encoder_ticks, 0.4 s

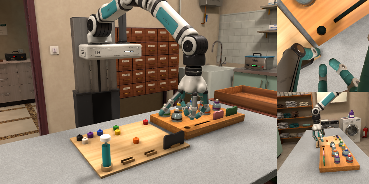R joints -12 65 64 0 53 5, 720 145 107, -2 0 -100, 99 12 -2, 26, tips 0 -22 146, 112 -36 129, 12 17 146, -12 16 146, -113 -37 129. Torso joints 857. Base. Camera 1358 -375 382, -88 42 -23, 43 90 -1
1909,2783,2772,2051,2647,2106,26,0,-22,146,112,-36,129,12,17,146,-12,16,146,-113,-37,129,857,0,0,2048

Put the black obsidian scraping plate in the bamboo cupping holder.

1993,2815,2736,2049,2644,2024,26,0,-22,146,112,-36,129,12,17,146,-12,17,146,-112,-37,130,857,0,0,2048
